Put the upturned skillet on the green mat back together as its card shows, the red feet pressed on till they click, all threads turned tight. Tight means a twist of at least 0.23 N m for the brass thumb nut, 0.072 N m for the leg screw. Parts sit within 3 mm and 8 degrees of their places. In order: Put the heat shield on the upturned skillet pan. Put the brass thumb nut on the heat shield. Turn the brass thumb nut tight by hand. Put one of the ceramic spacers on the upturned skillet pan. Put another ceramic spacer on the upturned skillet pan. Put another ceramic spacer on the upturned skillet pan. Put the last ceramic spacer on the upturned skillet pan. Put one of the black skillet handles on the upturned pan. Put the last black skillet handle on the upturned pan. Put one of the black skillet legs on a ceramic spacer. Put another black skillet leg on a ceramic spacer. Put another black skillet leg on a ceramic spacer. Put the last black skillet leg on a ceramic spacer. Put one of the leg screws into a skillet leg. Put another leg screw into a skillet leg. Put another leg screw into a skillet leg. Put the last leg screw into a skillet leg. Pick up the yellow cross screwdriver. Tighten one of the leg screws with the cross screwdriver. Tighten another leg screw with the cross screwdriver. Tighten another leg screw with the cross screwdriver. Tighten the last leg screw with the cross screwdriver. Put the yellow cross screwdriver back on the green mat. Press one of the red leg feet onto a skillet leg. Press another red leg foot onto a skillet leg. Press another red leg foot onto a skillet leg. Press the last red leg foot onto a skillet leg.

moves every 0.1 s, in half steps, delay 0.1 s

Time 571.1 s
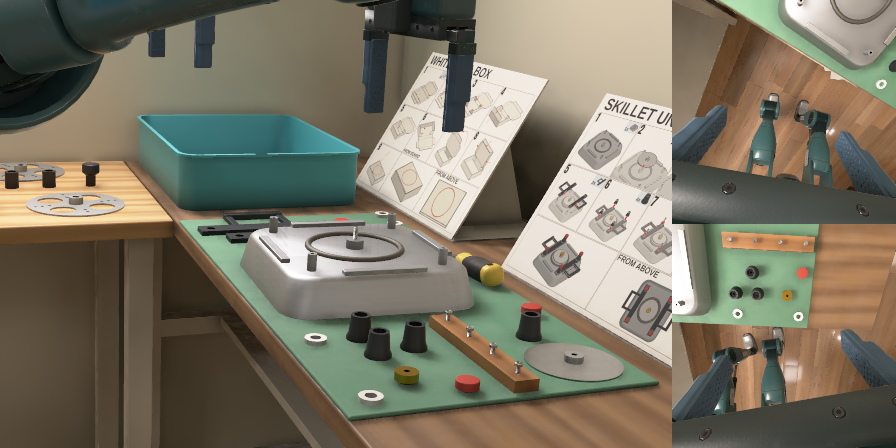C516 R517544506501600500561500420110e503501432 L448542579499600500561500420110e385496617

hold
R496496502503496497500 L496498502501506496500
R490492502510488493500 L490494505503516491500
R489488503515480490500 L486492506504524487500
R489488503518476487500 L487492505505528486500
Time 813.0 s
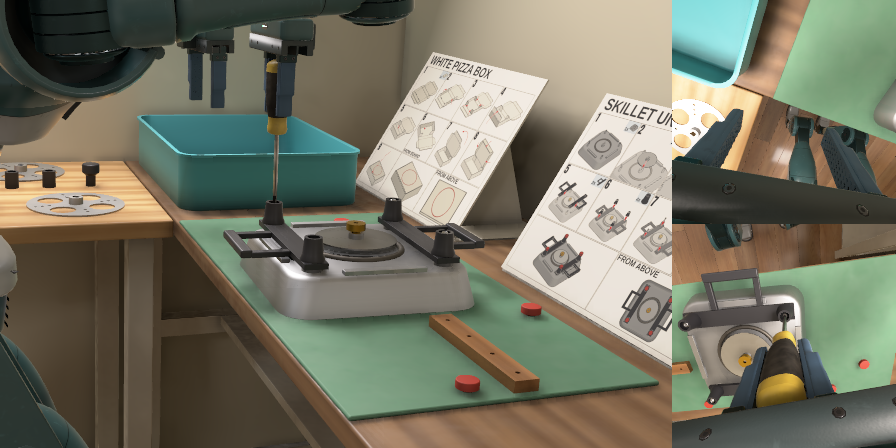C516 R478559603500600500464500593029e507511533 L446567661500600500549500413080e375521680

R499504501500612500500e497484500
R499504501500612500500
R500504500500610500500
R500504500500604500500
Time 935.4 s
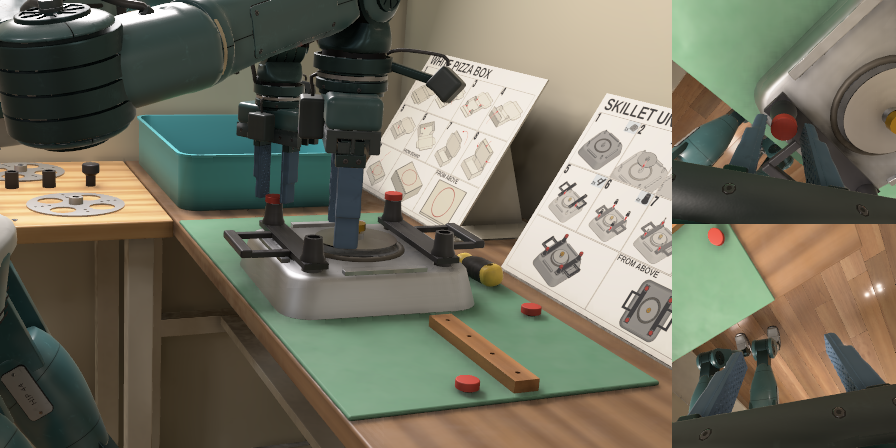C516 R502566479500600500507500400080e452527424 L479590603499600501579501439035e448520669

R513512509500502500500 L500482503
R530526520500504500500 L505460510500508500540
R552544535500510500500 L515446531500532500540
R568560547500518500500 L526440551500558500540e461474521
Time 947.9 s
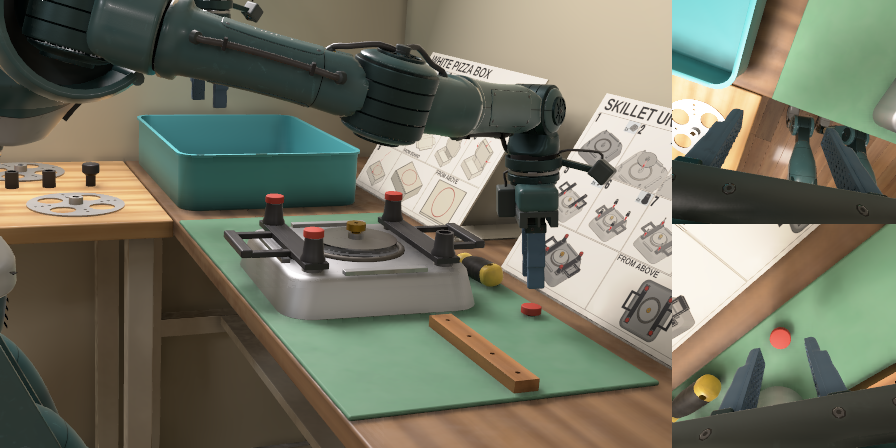C516 R564601565510599500495500400042e511539506 L447566660500600500549500413080e375514680

R502532510
R502542510500498500500
R503540503
R503530500
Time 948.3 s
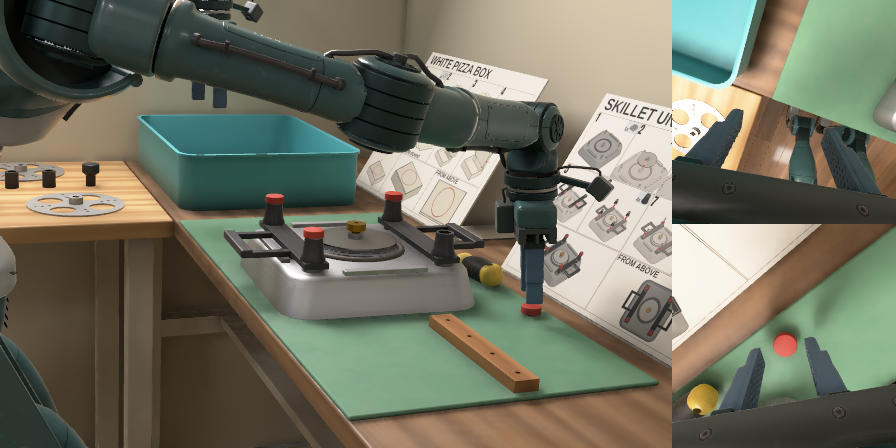C516 R565608566510599500495500400042e510541509 L447566661500600500549500413080e375514680

R503518500
R500510500
R500504500
hold
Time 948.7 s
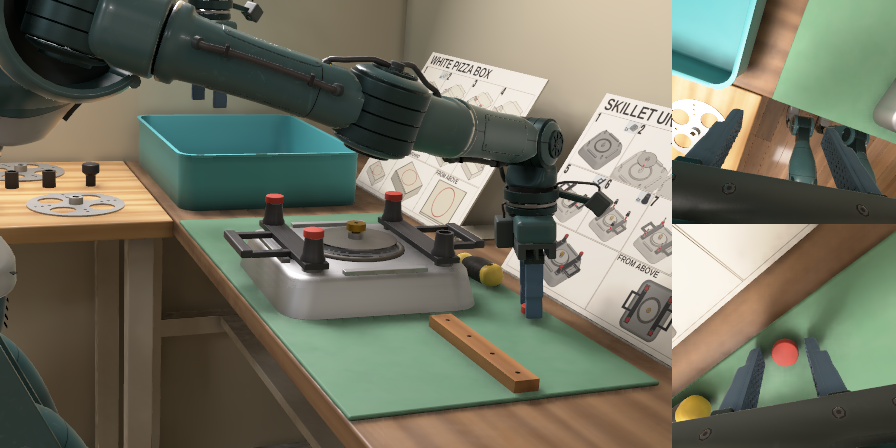C516 R565612566510599500495500400042e510543511 L447566660500600500549500413080e375514680

R500498500500500500460
R500498500500500500460
R500500500500500500460
hold
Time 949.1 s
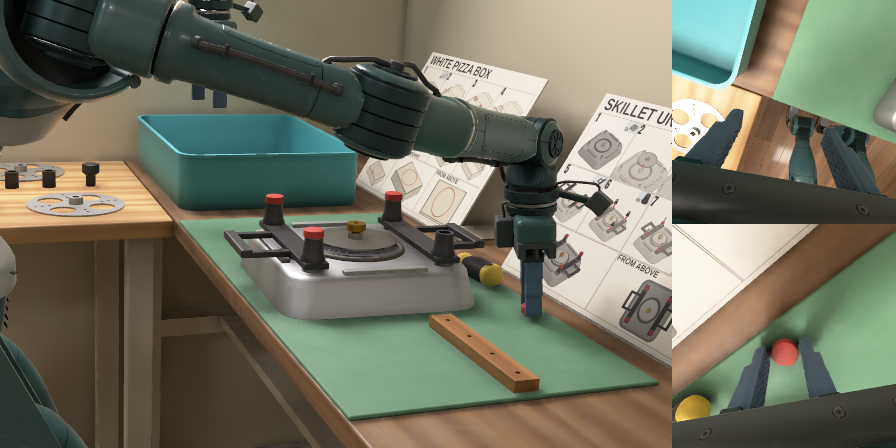C516 R565612566510599500495500400027e510543511 L447566660500600500549500413080e375514680

hold
hold
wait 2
R494478503
R485450505500496500500
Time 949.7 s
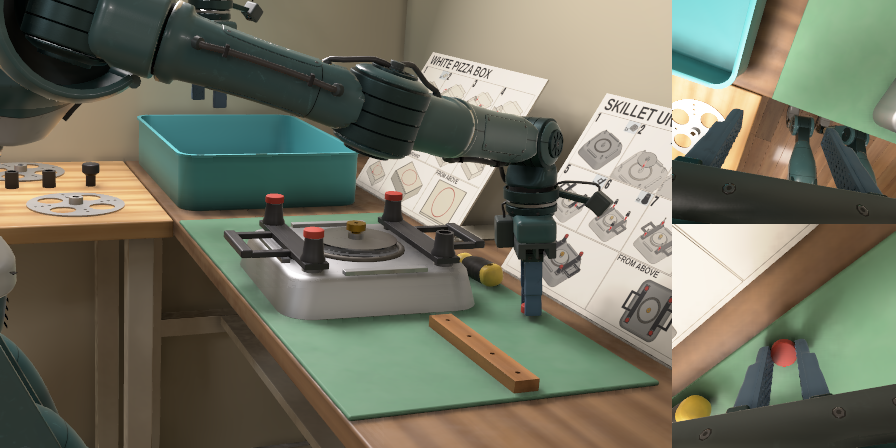C516 R565611566510599500495500400024e510543511 L447566660500600500549500413080e375514680

R462424511500482500500
R437410521501468501500
R422404525499460501500
R417408527499458501500
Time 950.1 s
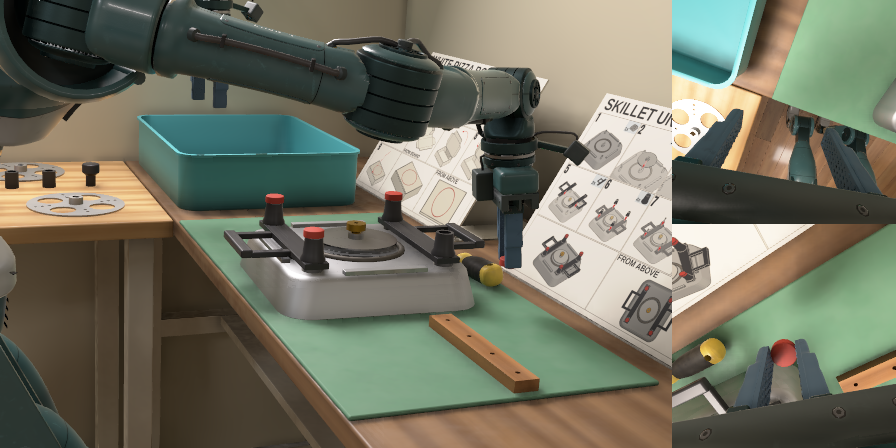C516 R555594570511599502512501401024e512537504 L447566660500600500549500413080e375514680

R417420527499462501500
R426434524499468501500
R447464519500480500500
R469494512501492501500
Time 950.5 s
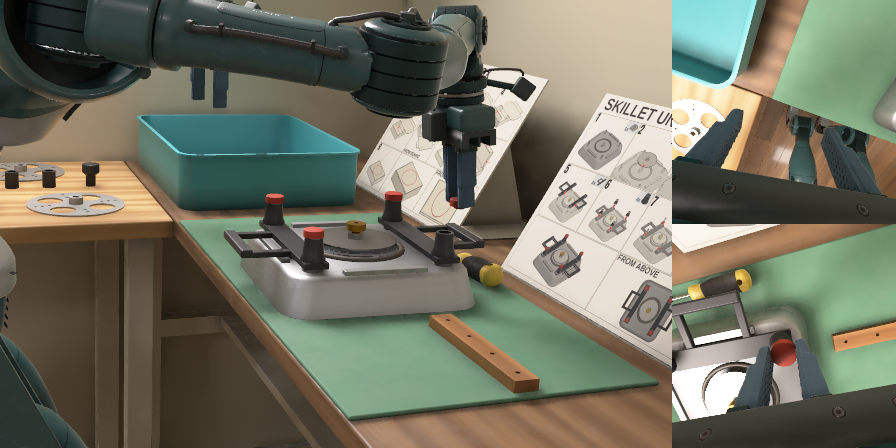C516 R539579575511599504537500407024e513530500 L447566660500600500549500413080e375514680

R487506505
R496504502
hold
hold
R501516499
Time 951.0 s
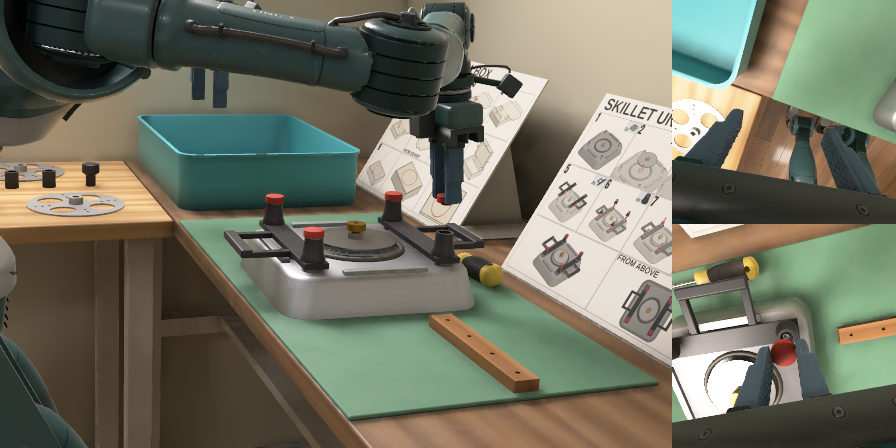C516 R536579576510599505538500408024e513530500 L447566660500600500549500413080e375514680

R501532499
R501540499
R501538499
R499534499
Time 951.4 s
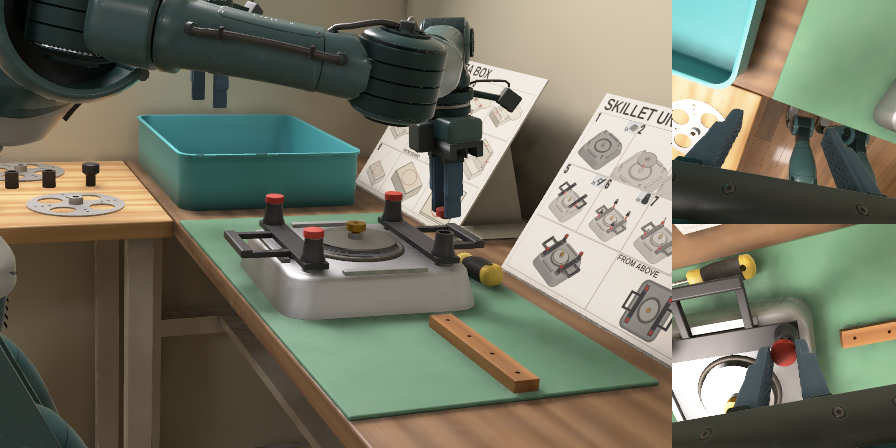C516 R536585576510599505538500408024e512533500 L447566660500600500549500413080e375514680

R499528499
R500520500
R499520499
hold
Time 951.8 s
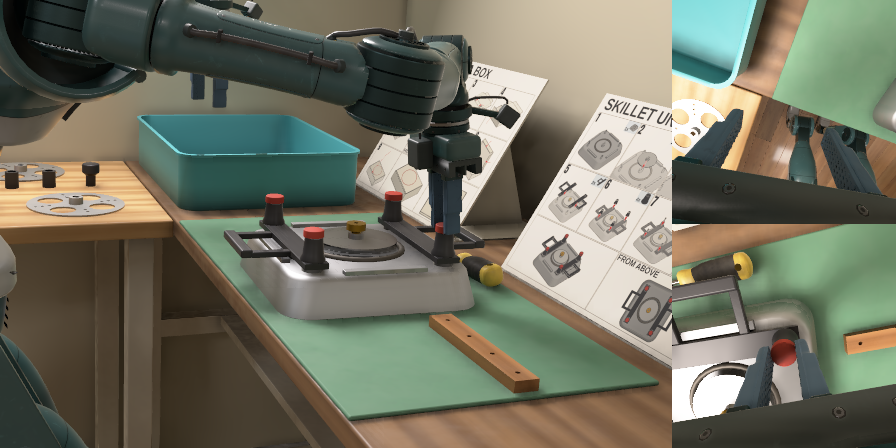C516 R536589576510599505538501408024e512535499 L447566660500600500549500413080e375514680

R499518499
R499512499
R499502499
R497498500
R497494500
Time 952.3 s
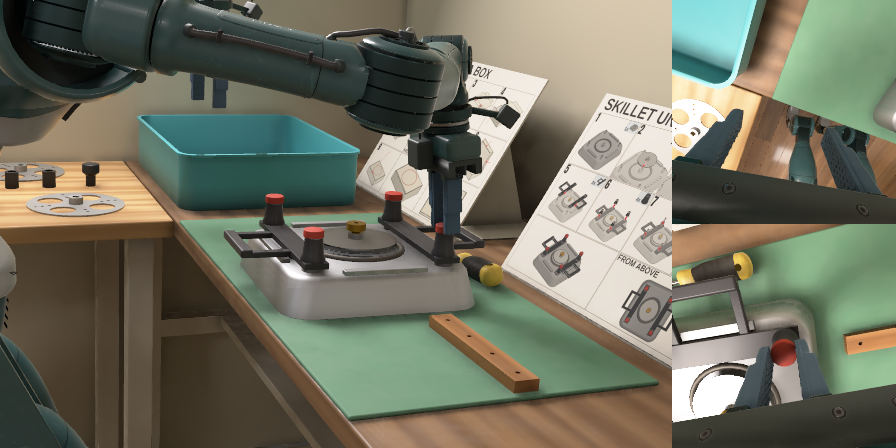C516 R536589576510599505538501408024e512535499 L447566660500600500549500413080e375514680

hold
hold
R497496500
R497498500499500501511
hold
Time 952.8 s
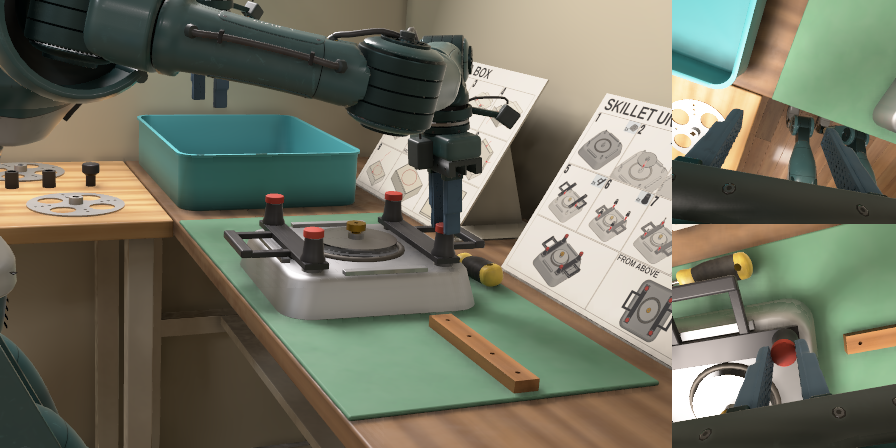C516 R536589576510599505538500408025e512535499 L447566661500600500549500413080e375514680

R500500500
hold
R500498500
R496480499
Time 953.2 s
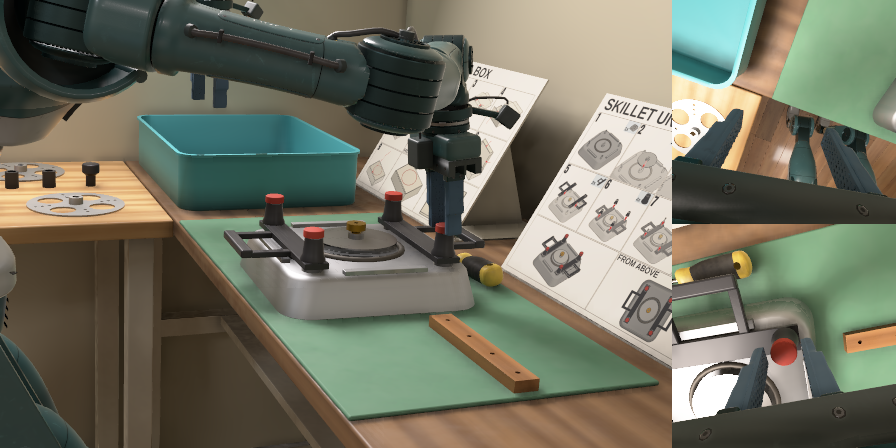C516 R536589575510599504538500408035e512535500 L447566660500600500549500413080e375514680

R490460493501498499540
R468442481503492497540
R444432469504484496540
R426432462505478494500
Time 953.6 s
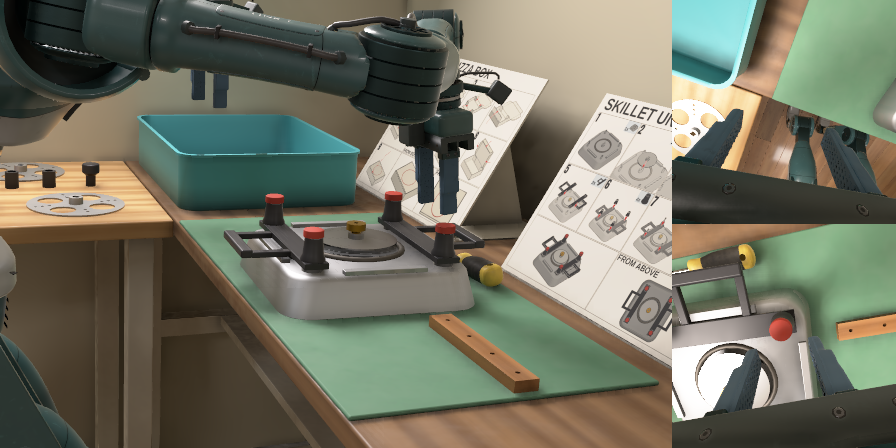C516 R531579573511599506542501409054e512532496 L447566661500600500549500413080e375514680

R419436458507474493500
R416440455505474491500
R415442453505474491500
R415444453507474490500
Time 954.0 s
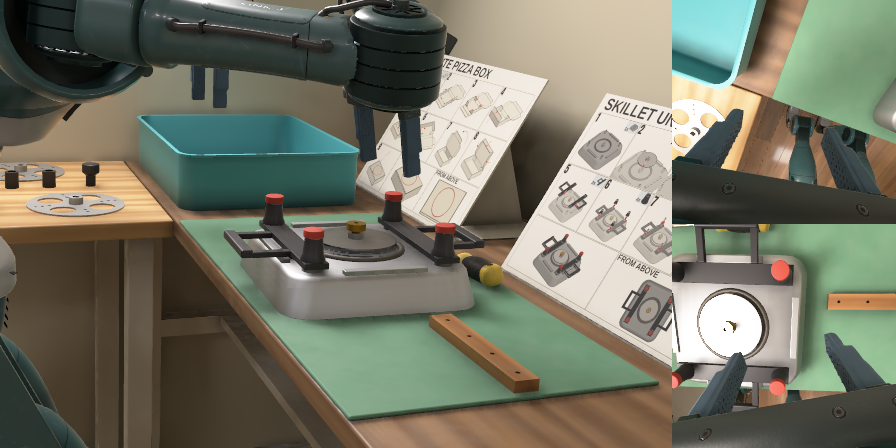C516 R514566564516598513558501419080e511527484 L447566660500600500549500413080e375514680

R416446455505474491500
R424450459504478493500
R434456466503484494500
R452470475501490499500
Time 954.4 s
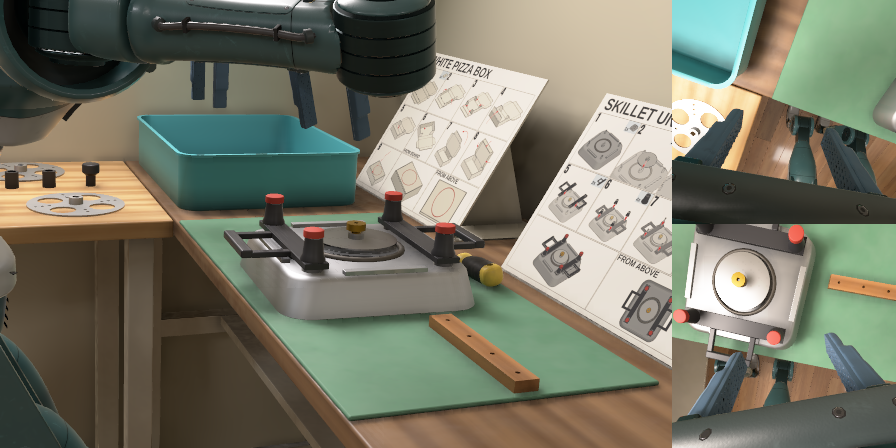C516 R497554554520596521571500430080e508522474 L447566660500600500549500413080e375514680

R471482484500496500500
R486492492
hold
hold
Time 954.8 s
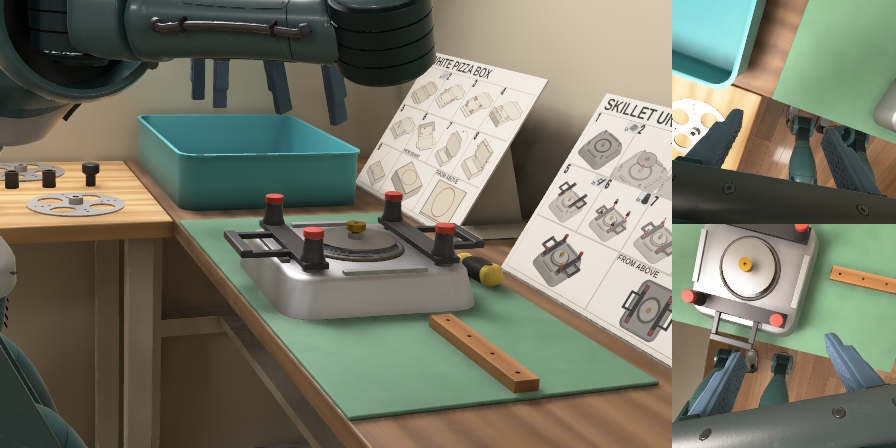C516 R491551551521595521573500432080e507519472 L447566660500600500549500413080e375514680

hold
hold
hold
hold
